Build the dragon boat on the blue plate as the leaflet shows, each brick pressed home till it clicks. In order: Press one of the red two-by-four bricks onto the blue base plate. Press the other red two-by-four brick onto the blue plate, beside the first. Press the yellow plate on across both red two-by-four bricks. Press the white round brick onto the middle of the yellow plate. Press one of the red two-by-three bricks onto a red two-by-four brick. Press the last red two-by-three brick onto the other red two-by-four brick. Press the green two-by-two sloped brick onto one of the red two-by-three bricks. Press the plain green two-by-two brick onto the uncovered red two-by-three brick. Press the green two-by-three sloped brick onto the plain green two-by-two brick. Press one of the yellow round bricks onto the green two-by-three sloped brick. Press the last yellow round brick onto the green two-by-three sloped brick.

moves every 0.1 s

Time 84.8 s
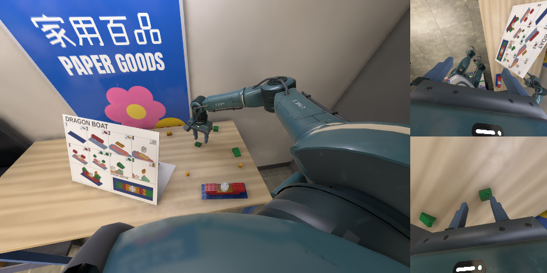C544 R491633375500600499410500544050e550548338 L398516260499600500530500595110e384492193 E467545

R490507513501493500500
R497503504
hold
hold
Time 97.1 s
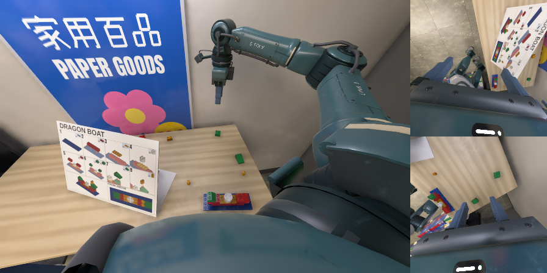C544 R512571375500600499521501598050e573529333 L398516260499600500530500595110e384492193 E467545

R506532556501505499500
R505545547501504499500
R504557534502503499500
R503564521
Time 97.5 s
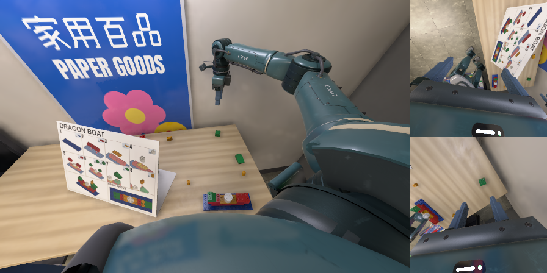C544 R514588395500600499527501596050e562535337 L398516260499600500530500595110e384492193 E467545

R502567511501501500500
R501569504
R500569501
R500564500
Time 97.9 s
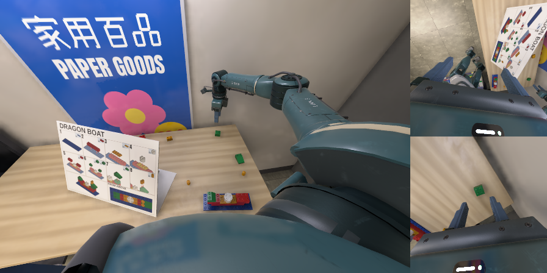C544 R515617398500600499528501596050e556547338 L398516260499600500530500595110e384492193 E467545

R500550499
R500536499
R500519500
hold
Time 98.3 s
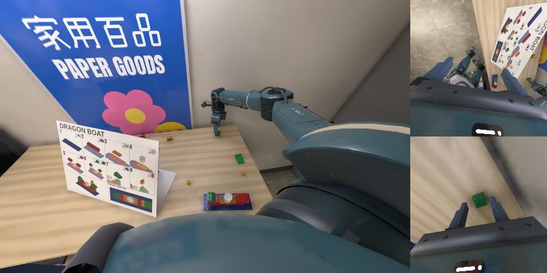C544 R515634398500600500528500596050e552555337 L398516260500600500530500595110e384492193 E467545

hold
hold
hold
R500503500500493500496
R500508500500488500500
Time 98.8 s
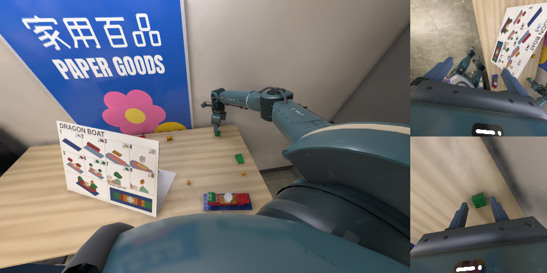C544 R515634398500600500524500597046e552556337 L398516260500600500530500595110e384492193 E467545

R499514500500490500500
R499517501
R500517500500499500500
R501516500
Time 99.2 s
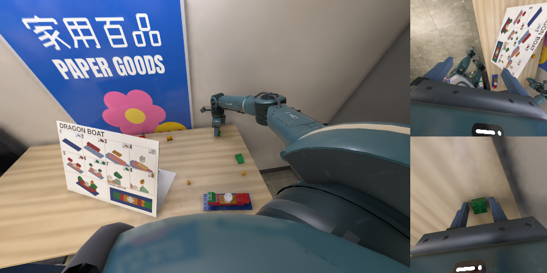C544 R515641398500600500515500599046e548560336 L398516260500600500530500595110e384492193 E467545

R501509500
hold
hold
R500500501500500499460
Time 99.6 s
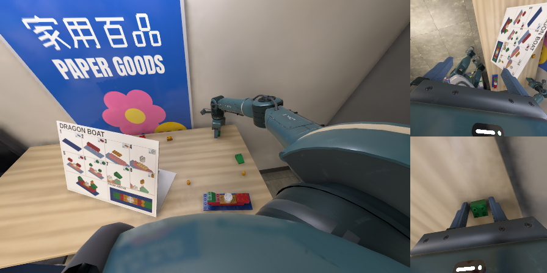C544 R515643398500600500515500599046e547561336 L398516260499600500530500595110e384492193 E467545

R500500500500500500460
R500500500500500500460
R501500500500500500465
hold
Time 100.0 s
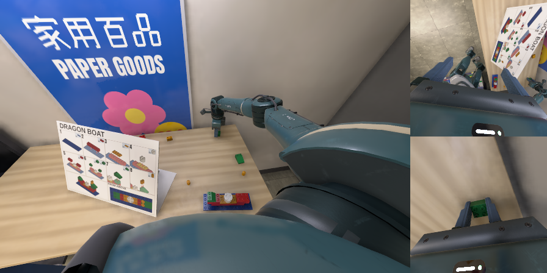C544 R515643398500600500515500599031e547561336 L398516260499600500530500595110e384492193 E467545

hold
hold
hold
R497496491
R494492479e526486502
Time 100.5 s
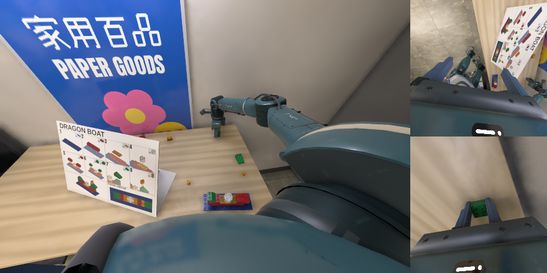C544 R514642395500600500515500599031e549560336 L398516260500600500530500595110e384492193 E467545

R492487466
R490484457
R488483454
R488484456500500500500
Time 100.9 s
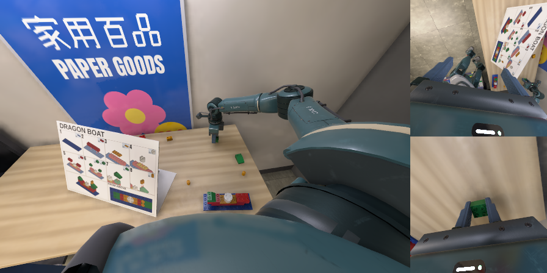C544 R510636377500600501515499599031e564552335 L398516260500600500530500595110e384492193 E467545

R491487466
R494491476
R497495488
R498498496
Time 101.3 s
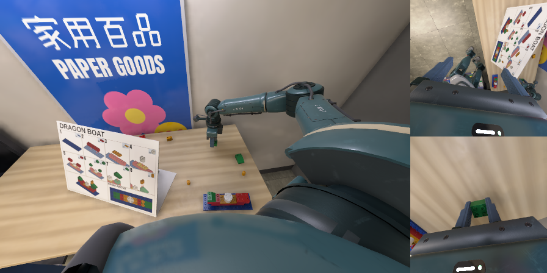C544 R507632368501600501515499599031e569550334 L398516260500600500530500595110e384492193 E467545

hold
hold
B500500499
B498500490
B496501474
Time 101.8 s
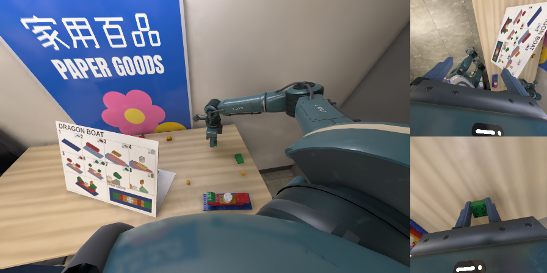C544 R507632368501600500515500599031e569550334 L398516260500600500530500595110e384492193 E467545

B494502457
B493503445
B492503437
B492503437
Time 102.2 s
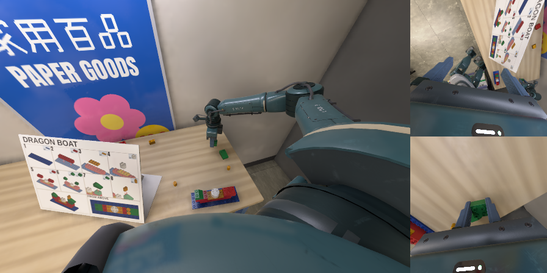C544 R507632368500600500515499599031e569550334 L398516260500600500530500595110e384492193 E467545

B492502444
B494501457
B497501473
hold
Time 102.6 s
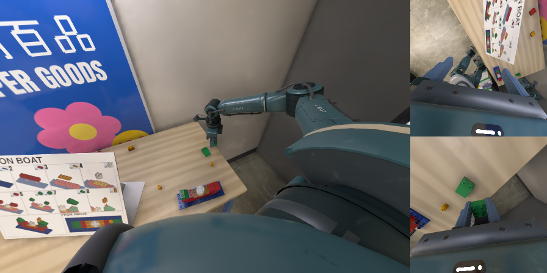C544 R507632368500600500515499599031e568550334 L398516260499600500530500595110e384492193 E467545

hold
hold
hold
hold
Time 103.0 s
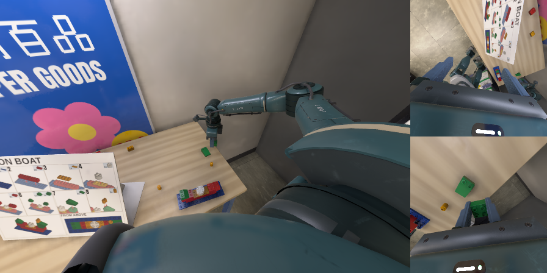C544 R507632368500600500515500599031e568550334 L398516260499600500530500595110e384492193 E467545

hold
R500499488500497500500
R499497475500494500500
R499496461500491500500
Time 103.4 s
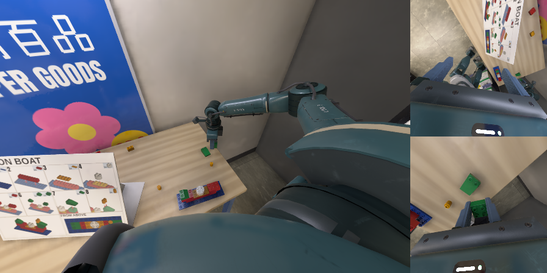C544 R507632363500600501511499599031e571549333 L398516260500600500530500595110e384492193 E467545

R499495452500489500500
R500495446499488500500
R499495445499488500500
R499496445499487500500
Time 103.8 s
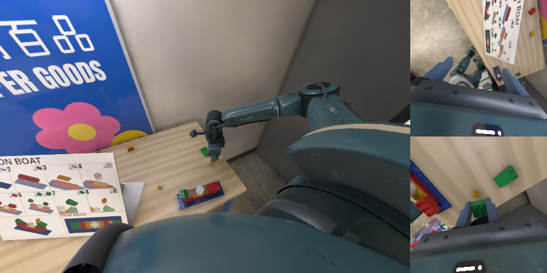C544 R507629341500600501493499600031e577549331 L398516260500600500530500595110e384492193 E467545

R499496444500487500500
R499497446500488500500e497501501
R498499449499488500500
R498502461499491500500
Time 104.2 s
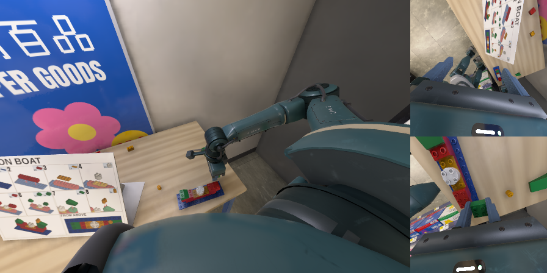C544 R506628317500600501474499597031e576550331 L398516260500600500530500595110e384492193 E467545

R500505474499494499500
R500504487
R500501496500499500500
hold
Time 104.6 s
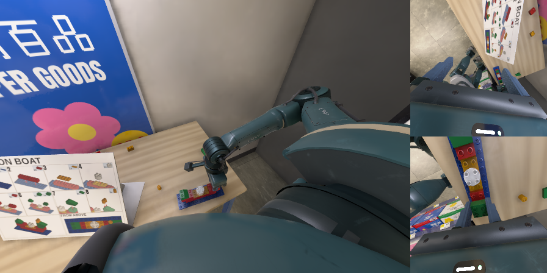C544 R506630310501600500469500595031e574552332 L398516260500600500530500595110e384492193 E467545

hold
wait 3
R499501500
R498502500
R499503500
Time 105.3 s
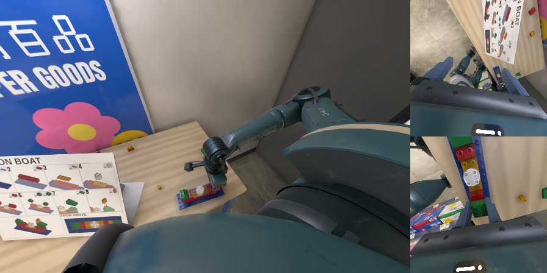C544 R506630310501600501469500595031e574552332 L398516260499600500530500595110e384492193 E467545

R500505500
R500507500
R500508500
R500507500
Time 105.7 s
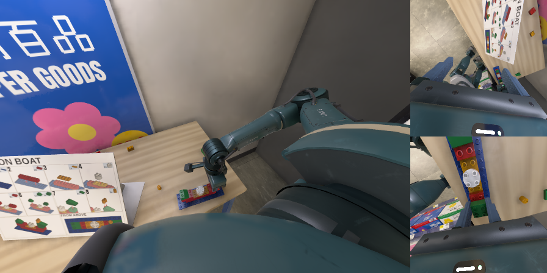C544 R506632310501600500469500595031e573553332 L398516260499600500530500595110e384492193 E467545

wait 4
R500508500
R500509500
R500510500
hold
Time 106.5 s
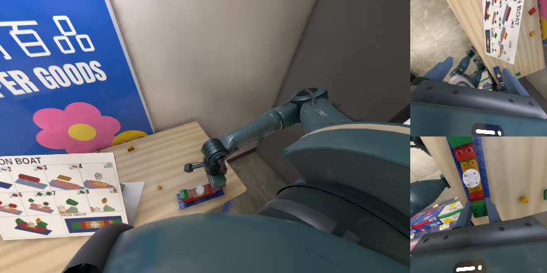C544 R506632311501600501469500595031e573553332 L398516260499600500530500595110e384492193 E467545

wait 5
R500504500
R500499500
R501497500500501501500
R502496499500502500500
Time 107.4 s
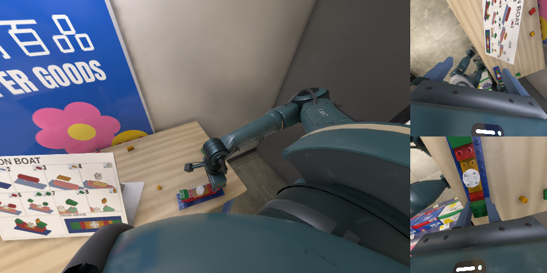C544 R506631310500600501469500595031e574552331 L398516260500600500530500595110e384492193 E467545

R502499499
R501501500
R500503500
R500504500
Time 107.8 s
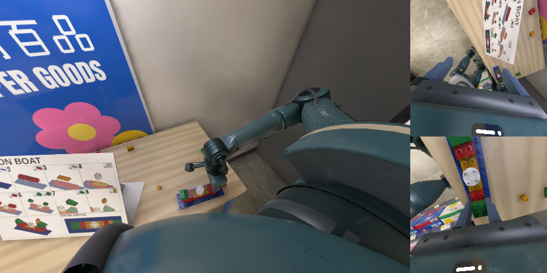C544 R506631310501600500470500596031e574553331 L398516260499600500530500595110e384492193 E467545

R500505500
R500506500
hold
hold
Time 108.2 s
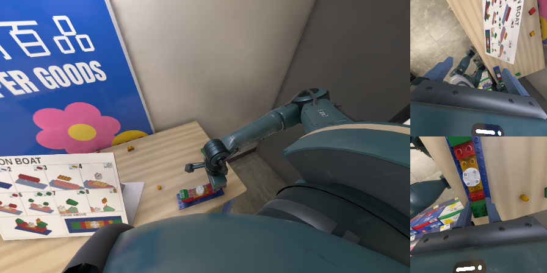C544 R506632310501600501470499596031e574553332 L398516260499600500530500595110e384492193 E467545

R501506500
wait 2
R501502500
R500498500
R500497501499499500500
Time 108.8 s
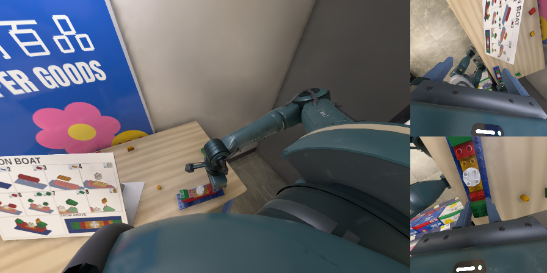C544 R506631310501600500470500596031e574553331 L398516260500600500530500595110e384492193 E467545

R499498501500498500500
R500501501
R500504500
R500506500
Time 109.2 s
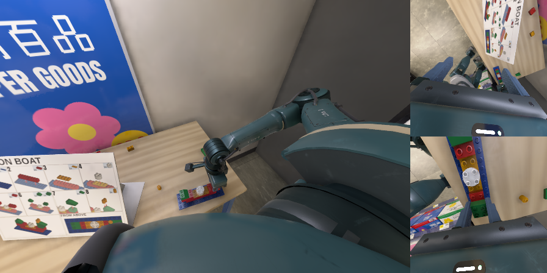C544 R506631310501600500469500595031e574553331 L398516260500600500530500595110e384492193 E467545

R500506500
hold
hold
hold
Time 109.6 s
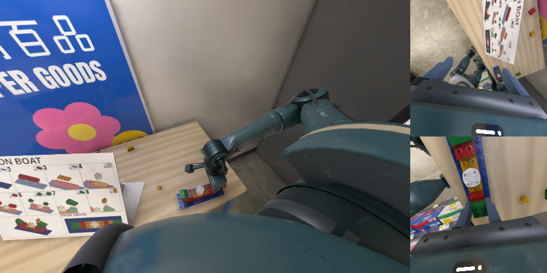C544 R506632310501600501469500595031e574553332 L398516260500600500530500595110e384492193 E467545

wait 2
R500501500
R500497500
R499494500
R498492500500501501500e499494501
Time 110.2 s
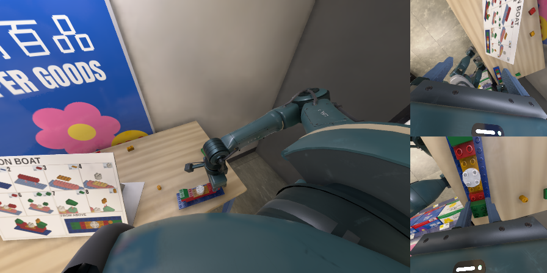C544 R506631310501600501469500595031e574553331 L398516260500600500530500595110e384492193 E467545

R498496500
R499502500
R500505500
R500506500
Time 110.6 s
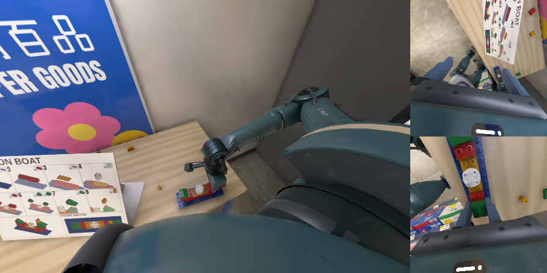C544 R506631310500600501470499595031e573552332 L398516260499600500530500595110e384492193 E467545

hold
hold
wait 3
R500497500
R500495500
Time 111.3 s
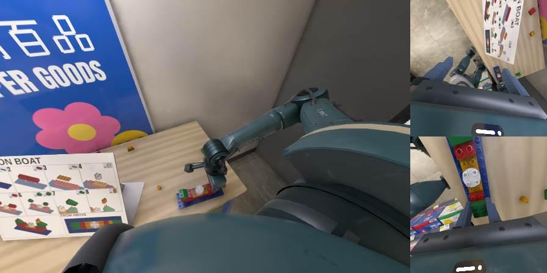C544 R506632310500600501470500595031e573553332 L398516260500600500530500595110e384492193 E467545

hold
hold
hold
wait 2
R500495500
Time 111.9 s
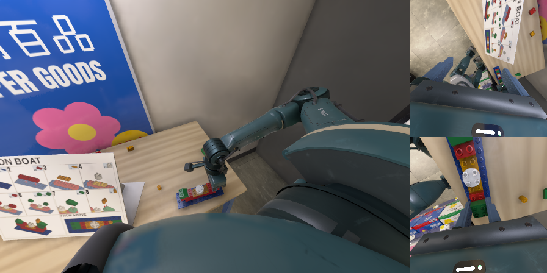C544 R506631310500600501470500595031e574552332 L398516260500600500530500595110e384492193 E467545

R499492499
R499496499
R499502500
R500507501
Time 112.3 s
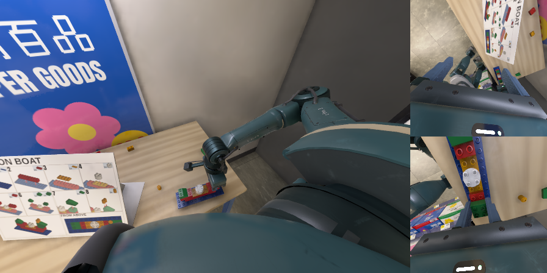C544 R505630310500600501470500595031e573552332 L398516260500600500530500595110e384492193 E467545

R500508500
R500506499
R500502500
hold
hold
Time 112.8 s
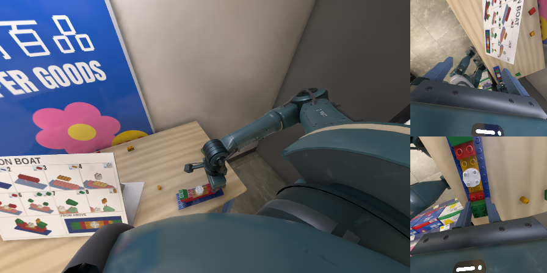C544 R505632310500600500470500595031e573553332 L398516260499600500530500595110e384492193 E467545

hold
R500497500
R500495500
hold
hold
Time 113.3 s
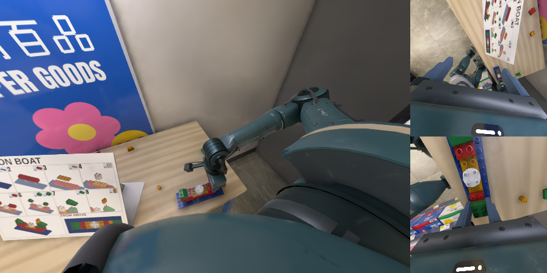C544 R505631310500600501470499595031e573552332 L398516260500600500530500595110e384492193 E467545

hold
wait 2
R500493500
R500487500
R500485500
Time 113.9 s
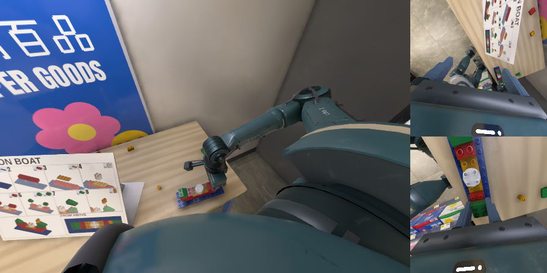C544 R505628310500600501470499595031e574551332 L398516260500600500530500595110e384492193 E467545

R499485500
R497480502
R494477506
R483485520
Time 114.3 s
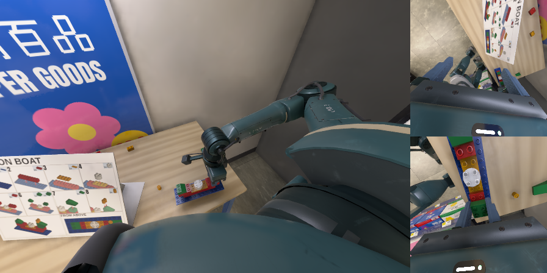C544 R504620311500600501469499595031e574548332 L398516260499600500530500595110e384492193 E467545

R471498532e475494510
R467512538e469501510
R467522538
R469528535
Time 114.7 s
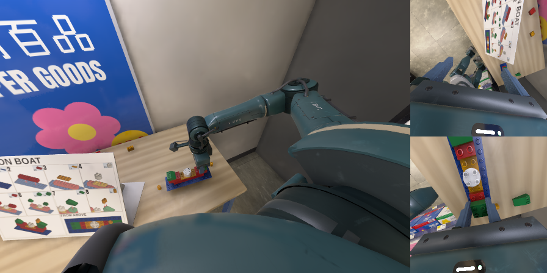C544 R491624326501600500470500595031e563549336 L398516260499600500530500595110e384492193 E467545

R472529533
R479526525
R486520516
R494511507
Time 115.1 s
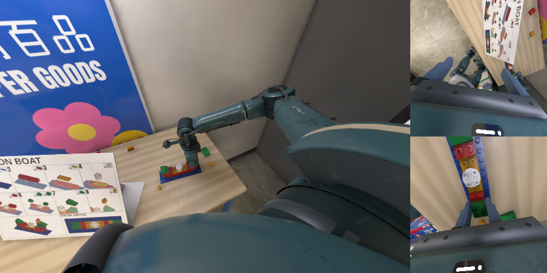C544 R481633338500600500469500595031e552553338 L398516260499600500530500595110e384492193 E467545

hold
hold
R504500503
R507491503
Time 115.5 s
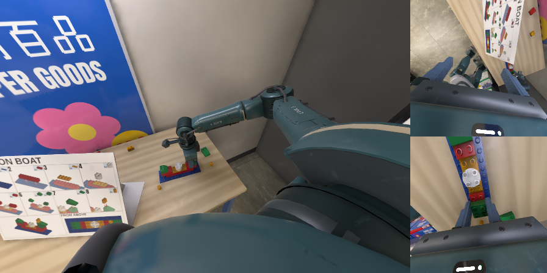C544 R481632338500600500470500595031e553553337 L398516260500600500530500595110e384492193 E467545

R511484495
R516483486
R521490478
R524496473
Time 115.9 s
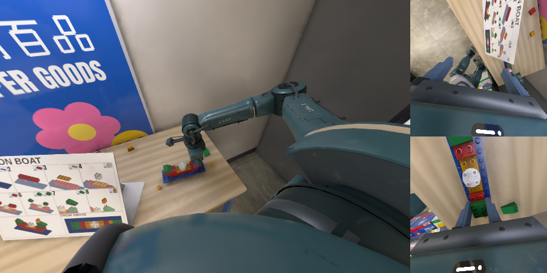C544 R488626333500600501470499595031e560550337 L398516260500600500530500595110e384492193 E467545

R526499469e521496495
R526500468
R525500469
R525501470
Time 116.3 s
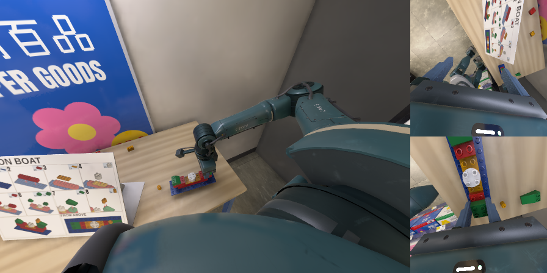C544 R499626320500600501470499595031e570550334 L398516260500600500530500595110e384492193 E467545

R520508476
R513515484
R507519492
R503518497
